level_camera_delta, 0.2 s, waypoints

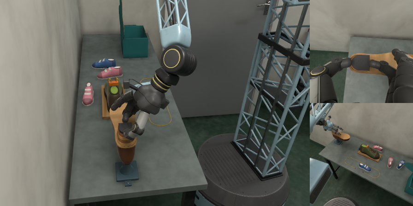R -74 600 748, -57 82 -10, -18 -1 98, 45, tips 0 -37 160, 30 95 176, 0 31 160, -30 94 176. Camera 818, 2 56 83, 100 -4 0

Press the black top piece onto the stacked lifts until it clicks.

R500500500500500500510t500495507i500514493m500508506r500515492
